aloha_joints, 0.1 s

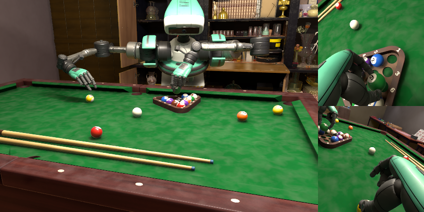R joints 103 104 -82 83 157 -80 -70, 459 -483 82, 0 50 -87, 69 63 36, 37, tips 15 11 124, 15 82 126, 6 44 74, -10 40 66, -22 39 60. L joints 128 39 -91 127 81 -63 59, 460 -39 78, -22 -9 -97, -78 61 12, 22, tips 15 -20 125, 16 -70 125, 6 -45 63, -10 -43 56, -22 -42 51. Torso joints 22. Base. Camera 1824 -43 396, -95 -6 -29, -6 100 -2
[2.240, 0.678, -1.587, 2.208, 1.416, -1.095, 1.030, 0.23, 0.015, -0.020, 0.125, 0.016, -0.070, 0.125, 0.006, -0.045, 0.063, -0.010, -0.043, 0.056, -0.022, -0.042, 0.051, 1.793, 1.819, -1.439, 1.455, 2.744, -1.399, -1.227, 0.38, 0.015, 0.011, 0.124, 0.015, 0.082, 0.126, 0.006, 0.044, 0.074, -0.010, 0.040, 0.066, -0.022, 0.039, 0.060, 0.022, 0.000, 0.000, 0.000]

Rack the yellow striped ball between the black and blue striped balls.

[2.240, 0.679, -1.587, 2.208, 1.418, -1.095, 1.028, 0.07, 0.016, -0.034, 0.122, 0.017, -0.057, 0.122, 0.006, -0.044, 0.063, -0.011, -0.042, 0.056, -0.021, -0.041, 0.051, 1.772, 1.758, -1.468, 1.299, 2.771, -1.488, -1.295, 0.39, 0.015, 0.011, 0.124, 0.015, 0.082, 0.126, 0.006, 0.044, 0.074, -0.010, 0.040, 0.065, -0.021, 0.039, 0.060, 0.022, 0.000, 0.000, 0.000]
